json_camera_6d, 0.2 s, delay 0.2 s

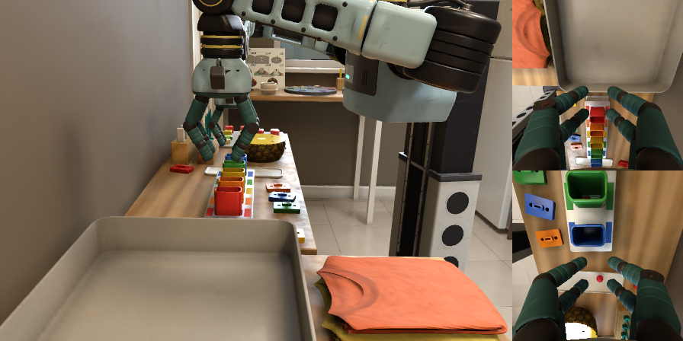R -60 -76 1098, -2 96 28, -100 -2 0, 27, tips 19 -22 131, 19 22 131, -19 22 131, -19 -22 131. L -50 -32 672, -1 96 30, -100 -2 0, 25, tips 19 21 131, 19 -21 131, -19 -20 131, -19 21 131. Base. Camera 367, 1 -96 -29
{"right": {"position": [-0.060, -0.076, 1.098], "rotation": [-0.008, 0.281, -0.960, -1.000, -0.023, 0.002], "gripper": 0.027, "thumb": [0.019, -0.022, 0.131], "index": [0.019, 0.022, 0.131], "middle": [-0.019, 0.022, 0.131], "ring": [-0.019, -0.022, 0.131]}, "left": {"position": [-0.050, -0.032, 0.672], "rotation": [-0.007, 0.296, -0.955, -1.000, -0.016, 0.003], "gripper": 0.025, "thumb": [0.019, 0.021, 0.131], "index": [0.019, -0.021, 0.131], "middle": [-0.019, -0.020, 0.131], "ring": [-0.019, 0.021, 0.131]}, "base": [0.000, 0.000, 0.000]}

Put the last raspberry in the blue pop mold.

{"right": {"position": [-0.065, -0.048, 1.207], "rotation": [-0.008, 0.291, -0.957, -1.000, -0.017, 0.004], "gripper": 0.028, "thumb": [0.019, -0.022, 0.131], "index": [0.019, 0.022, 0.131], "middle": [-0.019, 0.022, 0.130], "ring": [-0.019, -0.022, 0.130]}, "left": {"position": [-0.050, -0.033, 0.673], "rotation": [-0.007, 0.293, -0.956, -1.000, -0.016, 0.002], "gripper": 0.025, "thumb": [0.019, 0.020, 0.131], "index": [0.019, -0.020, 0.131], "middle": [-0.019, -0.020, 0.131], "ring": [-0.019, 0.020, 0.130]}, "base": [0.000, 0.000, 0.000]}
